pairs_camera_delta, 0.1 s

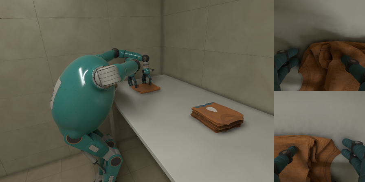R -33 -52 1500, 18 92 33, -46 -22 86, 90, tips 0 -54 145, 12 54 147, -12 53 147. L 100 -77 1549, 9 96 28, 45 21 -87, 86, tips 0 52 145, 12 -51 147, -12 -51 147. Base. Camera 490, -5 -94 -34

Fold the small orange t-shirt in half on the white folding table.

R: position x=+1 y=+4 z=+1 grip=+1 thumb thumb_x=+0 thumb_y=-1 thumb_z=+0 index index_x=+0 index_y=+0 index_z=+0 middle middle_x=+0 middle_y=+0 middle_z=+0 | L: position x=+0 y=+5 z=+2 grip=+1 thumb thumb_x=+0 thumb_y=-1 thumb_z=+0 index index_x=+0 index_y=-1 index_z=+0 middle middle_x=+0 middle_y=+0 middle_z=+0
